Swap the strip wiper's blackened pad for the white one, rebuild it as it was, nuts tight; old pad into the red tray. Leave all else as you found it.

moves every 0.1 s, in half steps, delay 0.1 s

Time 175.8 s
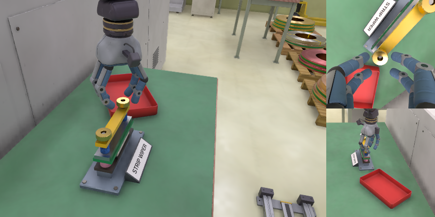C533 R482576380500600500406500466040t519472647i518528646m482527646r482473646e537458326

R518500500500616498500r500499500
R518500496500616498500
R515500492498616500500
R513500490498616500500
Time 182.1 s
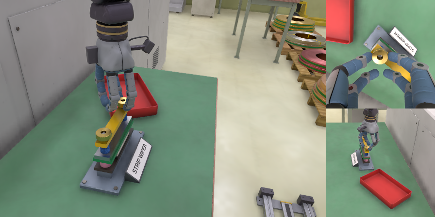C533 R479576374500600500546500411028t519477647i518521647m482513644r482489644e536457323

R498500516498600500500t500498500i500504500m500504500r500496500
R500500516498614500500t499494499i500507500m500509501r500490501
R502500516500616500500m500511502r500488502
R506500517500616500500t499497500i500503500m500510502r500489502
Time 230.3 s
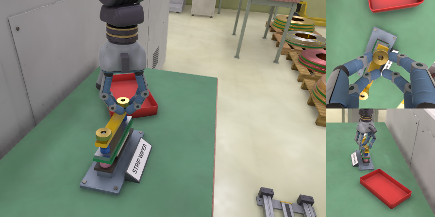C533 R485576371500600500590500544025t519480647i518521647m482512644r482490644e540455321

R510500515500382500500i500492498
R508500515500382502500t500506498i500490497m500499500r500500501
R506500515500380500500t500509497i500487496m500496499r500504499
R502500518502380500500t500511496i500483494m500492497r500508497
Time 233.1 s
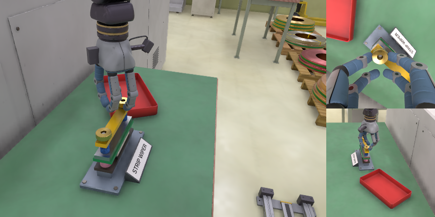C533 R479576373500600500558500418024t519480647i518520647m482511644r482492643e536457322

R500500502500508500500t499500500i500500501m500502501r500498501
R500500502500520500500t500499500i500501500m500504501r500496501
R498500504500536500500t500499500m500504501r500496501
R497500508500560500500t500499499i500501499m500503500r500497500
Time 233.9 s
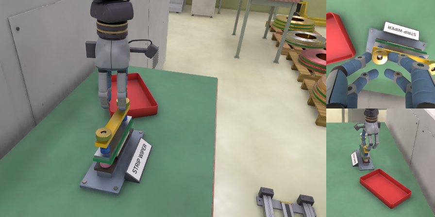C533 R479576376499600500500500400030t518476647i518522647m482515644r482487644e535458324

R508500515500616500500t500499500m500509502r500489502
R512500513500616500500i500501500
R514500513498614500500r500496501
R515502508498614500500m500502500
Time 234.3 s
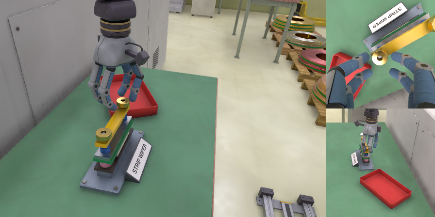C533 R481576379500600500421500439040t518472647i518528647m482526647r482474646e536458326

R517500506500616500500
R516500502500616500500
R516500498498614500500
R517500494498614500500
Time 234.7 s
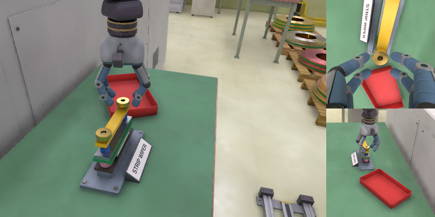C533 R484576380500600500401500514040t518472647i518528647m482528647r482472647e538457325

R517500492498614500500
R513500488500616500500
R509500487500616498500
R507500487498590498500
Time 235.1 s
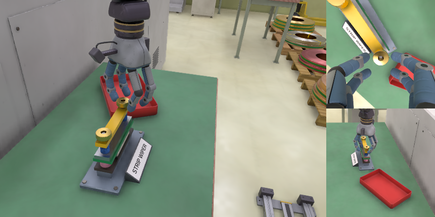C533 R487576378500600501442499581040t518472647i518528647m482528647r482472647e540456324

R503500494498548500500
hold
R500500500
hold
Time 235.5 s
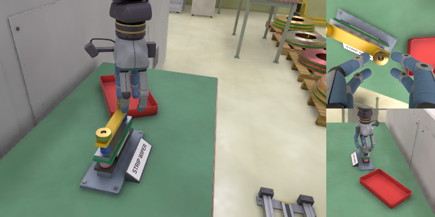C533 R488576377500600500470500595040t518472647i518528647m482528647r482472647e540456323

Rt500505500i500496500m500497500r500504500
Rt500506500i500495500m500493500r500505500
Rt500506500i500495500m500495500r500505500
Rt500506500i500495500m500495500r500505500
Ri500495500m500495500r500505500
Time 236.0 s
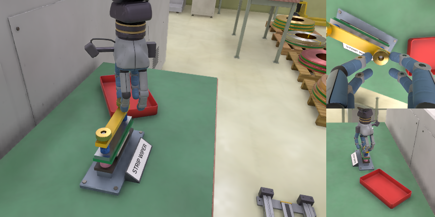C533 R488576377500600500470500595031t518477647i518524647m482523647r482476647e540456323

Ri500498500r500505500
Rt500505498i500494498m500495498r500505498
Rt500509496i500487495m500490496r500510496
R500502502500494500500t500512495i500484494m500488495r500512495
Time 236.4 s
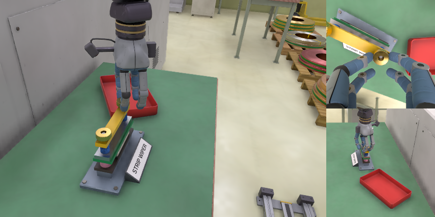C533 R488576377500600500470500595026t518480647i518522647m482518646r482482646e540456323

R500500502500486500500i500484494r500510496
R498500504502470500500m500494498
R497500508502450500500
R493500511500426500500m500499500r500501500
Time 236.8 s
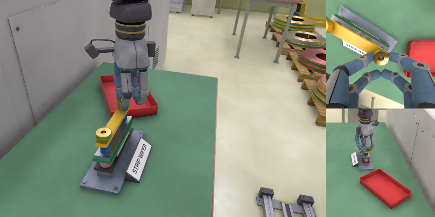C533 R487576378500600500456500590024t519481646i518521646m482507642r482493642e540456324

R489498511500402500500
R485500510500386500500t499509497i500489497m500503501r500497501
R485500510502382500500i500488497m500502501r500498501
R485498508502382502500
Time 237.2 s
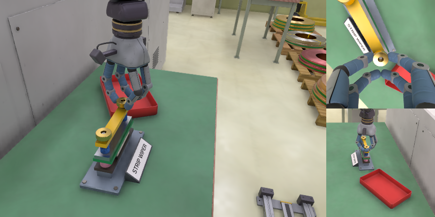C533 R485576379500600500409500541023t520481646i518520646m482508642r482492642e538457325

R483498506502380502500
R482500500502380500500i501489497
R482500498502380500500t499509497i501490497m500501500
R483500490500380500500i501490497r500499500
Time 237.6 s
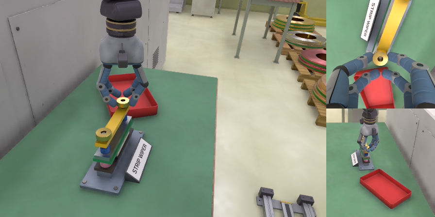C533 R482576380500600500408500461024t519480647i518520646m482509643r482491643e536458325

R485500490500380502500t499508497i501491497m500502501
R488500485500380502500t499507497i501493497m500503501r500497501
R490498485502382502500t499509497i501491497m500501500r500499500
R494500481502382500500t499511496i501488496m500498499r500502499
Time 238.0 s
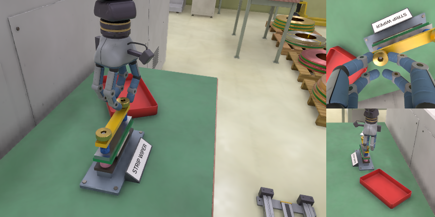C533 R479576377500600500468500405025t519480647i518521646m482511643r482489643e535458324

R500500480502380500500i501487496m500496499
R500500482500392500500t499513495i501486495m500495498r500505498
R504500485500416500500i501486495
R503500492500446500500i501486495
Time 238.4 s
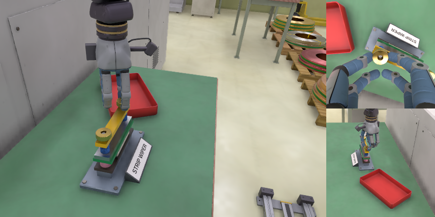C533 R479576374500600500543500410025t519480647i518521646m482508642r482492642e536457323

R504500496500474500500t500511496i501488496m500501500r500499501
Rt500512496i501487496m500499500r500500501
Rt500513496i501486495r500501500
hold
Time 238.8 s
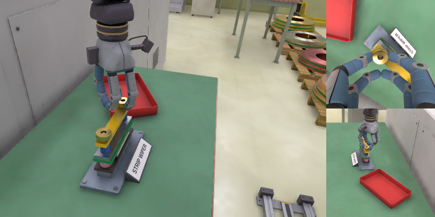C533 R479576373500600500558500419024t519480646i518520646m482508642r482492642e536457322

R500500500500504500500t500506498i501493498
R500500500500508500500t500500499i500500501m500501500r500499500
R500500502500520500500t500499500i500501500
R498500504500536500500m500502500r500498500
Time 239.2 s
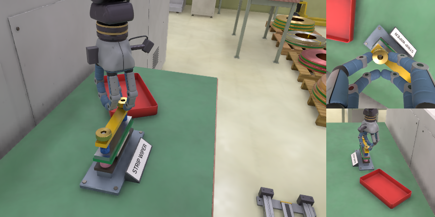C533 R479576373500600500553500415027t519478647i518521647m482508642r482492642e536457322

R497500508498560500500t499500500i500501499m500502500r500498500
R498500514498588500500t500500499i500502499m500502500r500498500
R500500516498608500500t500496499i500505500m500506501r500494501
R500500516500614500500t500493500i500507501m500514503r500486503
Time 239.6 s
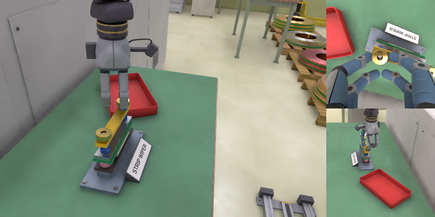C533 R479576376500600500500500400030t519477646i518523646m482510642r482489642e535458324

R504500518500616498500m500515503r500485503
R508500517498616498500t500497500i500503501m500513503r500487503
R512500515498616500500t500501500
R513500511500616500500t500501500m500504501r500496501
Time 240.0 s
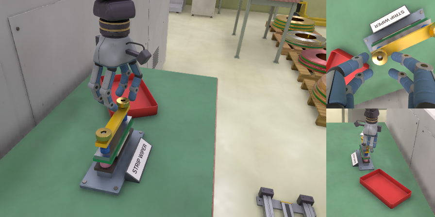C533 R480576379500600500427500431041t519471647i518528647m482526646r482474646e536458326

R515500508500616500500m500502501
R517500504500616500500
R518500502500616500500
R518502498498616500500
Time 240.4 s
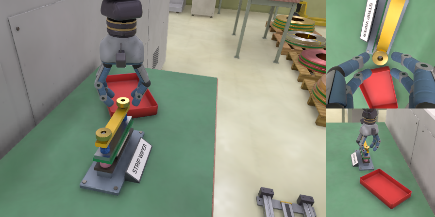C533 R484576380500600500400500506041t519472647i518528647m482528647r482473646e537457325

R516500496498616500500
R515500492498616500500
R513500488500616498500
R511500487500616500500
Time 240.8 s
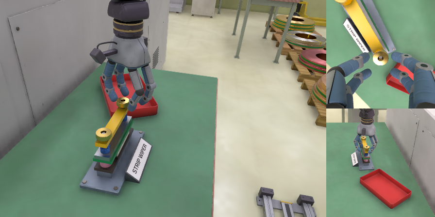C533 R487576379500600500436500577041t519472647i518528647m482528647r482473646e539456324

R506500483498616500500
R504500481498616500500
R500502482498616498500
R498500482500616500500
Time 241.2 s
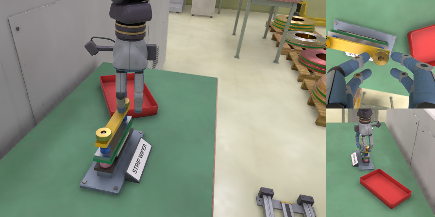C533 R488576376500600500501500600041t519472647i518528647m482528647r482473646e540455323

R494500485500616500500
R490498485500616500500
R486502487498616500500
R485500490498616500500
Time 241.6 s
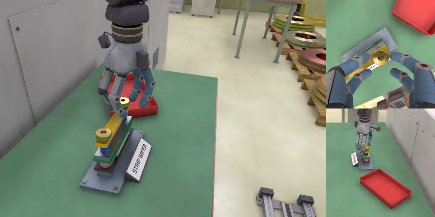C533 R486576372500600500580500560041t519472647i518528647m482528647r482473646e540455321

R483500494498616500500
R484500498498616500500
R484500500500616500500
R482500504500616498500
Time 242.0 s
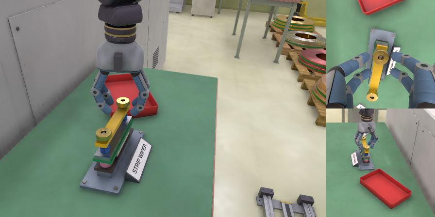C533 R483576372500600500599500483041t519472647i518528647m482528647r482473646e538455321

R486500504500592500500
R492502503498548500500
hold
R500502500500502500500
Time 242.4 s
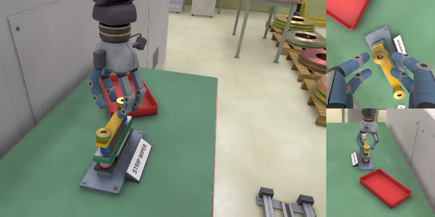C533 R481576372500600500583500445040t519472647i518528647m482528647r482473646e537456322

hold
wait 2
Rt500504500i500496500m500497500r500503501
Rt500505500i500494500m500495500r500504501
Rt500505500m500495500r500505500
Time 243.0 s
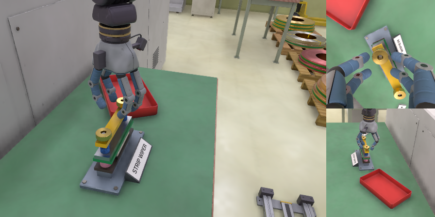C533 R481576372500600500583500444037t519474647i518527647m482526647r482474647e537456321

Rt500505500i500494500m500495500r500506500
Rt500505500i500494500m500495500r500506500
Rt500501500i500498500m500498500r500502500
Rt500505498i500492497m500493498r500507497
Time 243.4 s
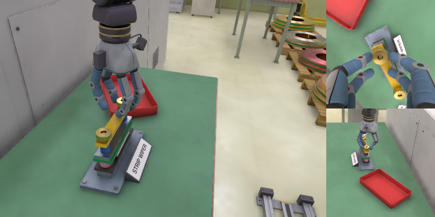C533 R481576372500600500583500444027t519479647i518521647m482521647r482480647e537456321

Rt500509496i500486494m500488495r500512495
Rt500512495i500483493m500485494r500514494
Rt500511496i500484494m500490496
R500498500500494500500t500512496i500483494m500494498r500506498
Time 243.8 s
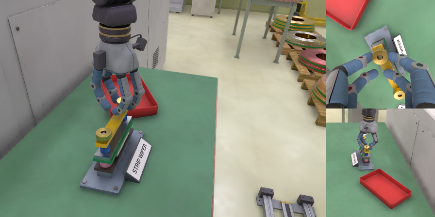C533 R481577372500600500583500445024t519480646i518520646m482508642r482492642e537456322

R502498500500486500500
R504498500500470500500
R508498497500450500500
R512498497502424500500
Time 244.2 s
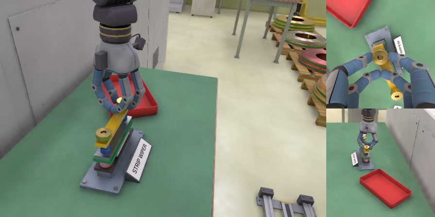C533 R481577372500600500588500453024t519480646i518520646m482507642r482493642e537456321

R514498498502402500500
R516498500502388500500
R517500504500382500500
R517500506500380500500
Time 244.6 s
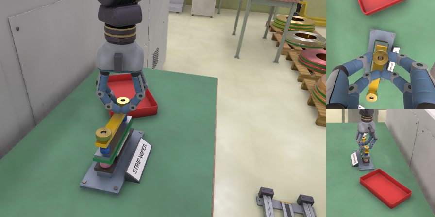C533 R484576371500600500597500524024t519480646i518520646m482507642r482493642e539455321

R513500511500380500500
R513500511502382500500
R508500517502382502500
R508500515500380500500
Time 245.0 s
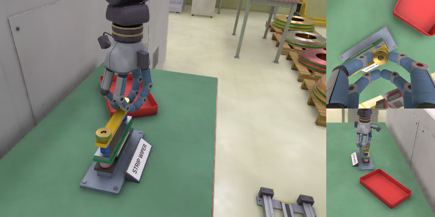C533 R487576374500600501548500588024t520481646i518521646m482507642r482493642e540455322

R502500518500380500500
R498500516500380500500
R498500516502380500500
R492500515502380500500t499510497i501483494m500499500r500501500
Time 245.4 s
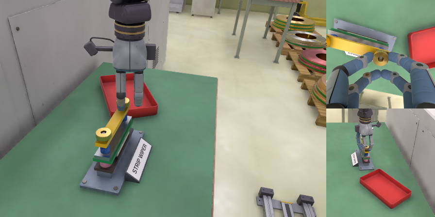C533 R487576377500600500468500595024t520481646i518520646m482507642r482493642e540456324

R492500515502380500500
R489500513500380500500i501484495
R485500510500382500500t499509497i501485495m500499500r500501500
R483500506502382500500i501486495m500500501r500499500
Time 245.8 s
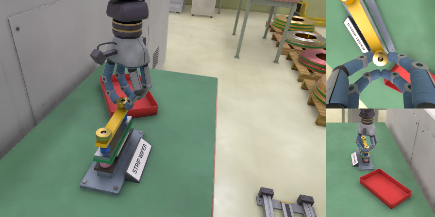C533 R485576379500600500413500549023t520480646i518520646m482507642r482493642e538457325

R482500500502380500500t499508497i502488496m500501501r500499501
R482498498502380500500i502489497m500502501r500498501
R484500498500380500500t498507498i502490497m500503501r500498501
R485500492500382500500i502490497r500498501
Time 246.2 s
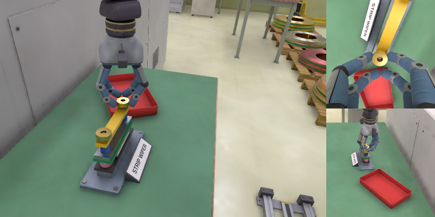C533 R482576380500600500408500460024t520479647i518519646m482508643r482492643e536458326

R485500490500382502500i502490497
R490500485502380502500i502490497r500499500
R492500485502380502500i502490497
R496500482502382500500t500506498i502492498m500502501r500498501
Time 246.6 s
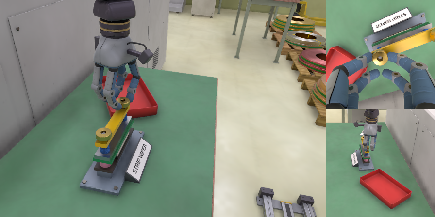C533 R479576377500600500468500405024t518479647i518520647m482510644r482490644e535458324

R500500482500382500500i502492497m500502500
R502500482500392500500t500508497i502490497m500501500r500499500
R505500487500414500500i502491497
R503500492500444500500t499509497i502489496m500498499r500502499
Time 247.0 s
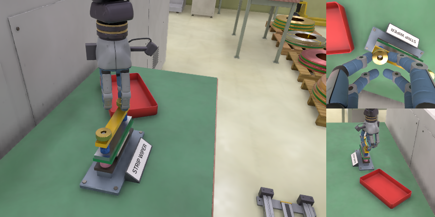C533 R479576374500600500536500407025t519479647i518520647m482512644r482489644e536457323

Rt499511496i502486495m500495498r500505498
Rt499512496i502484494m500493497r500507497
R500500500500500500500i502484494
Ri502484495r500503499
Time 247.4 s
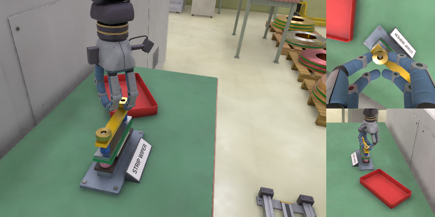C533 R480576373500600500558500418024t519480646i518520646m482508642r482493642e536457322

R500500500500502500500t500506498i501492498m500499500r500501500
R500498500500508500500t500499500i500500501m500501500r500499500
R498500502500520500500i500501500r500499500
R496500504500534500500m500502500r500498500
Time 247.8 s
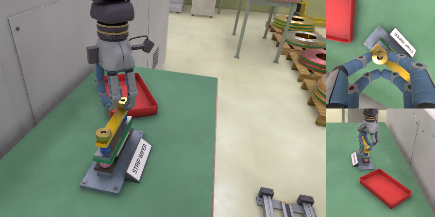C533 R480576373500600500552500415027t519478647i518521647m482508642r482493642e536457322

R497500508500558500500t500500499i500501499
R497500512500586500500t500499499i500501499m500502500r500498500
R498500516500604500500t500495500i500505500m500506501r500494501
R500500516498610500500t500492500i500507500m500514503r500485503
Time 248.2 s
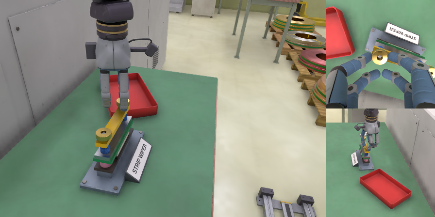C533 R479576376500600500501500400030t519476646i518522646m482510642r482490642e535458324

R504500516498610500500t500494500m500515503r500484503
R508502515498610500500t500498500i500503500m500513503r500487503
R510500515500612500500t500501500r500492502
R512500513500612500500m500504501
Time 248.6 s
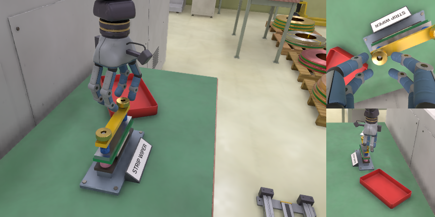C533 R480576379500600500430500428041t519471646i518528646m482526646r482475646e536458325

R515500508500610498500t500501500
R517502506498610500500
R516500502498612500500r500499500
R516500500498612500500
